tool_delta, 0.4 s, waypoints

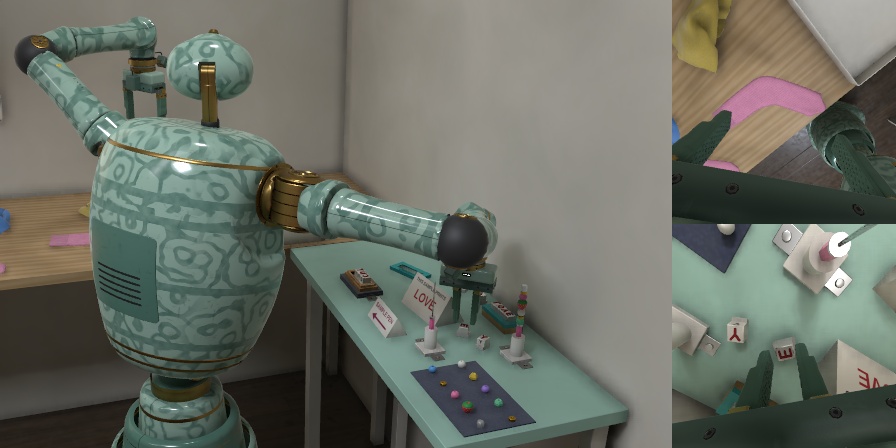R 293 775 1507, 0 100 -1, -94 0 35, 26. L -478 488 2022, 0 100 0, 80 0 -59, 110. Base. Camera 823, 1 36 93, 100 -3 0

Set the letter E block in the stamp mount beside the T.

R499501526500500502500 L500500500 B500500500
